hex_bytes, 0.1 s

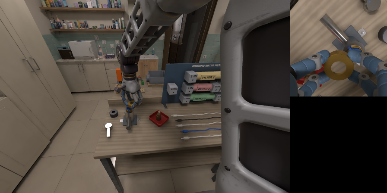R -70 329 419, 0 100 0, -81 0 58, 26, tips 20 -20 144, 18 22 145, -18 21 145, -18 -21 145. Camera 493, 0 56 83, 100 0 0

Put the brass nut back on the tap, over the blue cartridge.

7E988E80280280072EE9A800800800800800800800800800800800800
